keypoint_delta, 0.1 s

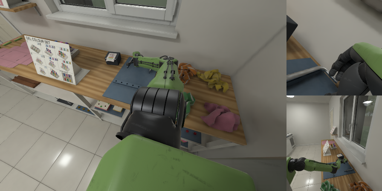R -70 563 780, -2 88 47, -12 -47 88, 34, tips 15 22 125, 23 71 126, 6 71 125, -10 40 66. Base. Head -72 56. Camera 1361, 0 83 56, 100 0 0

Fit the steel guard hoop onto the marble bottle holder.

R509486522524498500546503492t500500499i500500499m500500500r500500501 B500500500
